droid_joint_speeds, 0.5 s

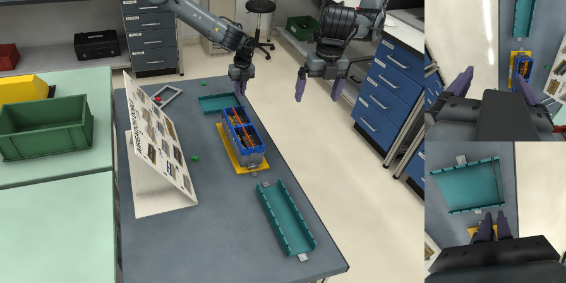R joints 21 57 -93 121 -37 -59 112, 114 -217 945, 0 0 -100, -21 98 0, 14. L joints 25 -10 -42 88 22 -115 21, 461 -53 1154, 0 0 -100, 0 -100 0, 94. Torso joints 696. Base. Camera 1167 -388 1631, -74 4 -67, 5 100 1

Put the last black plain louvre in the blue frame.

[-0.13, -0.14, -0.40, -0.34, 0.92, 0.09, -0.61, 0.85, 0.00, 0.00, 0.00, 0.00, 0.00, 0.00, 0.00, 0.00, -0.001, 0.000, 0.000, 0.000]
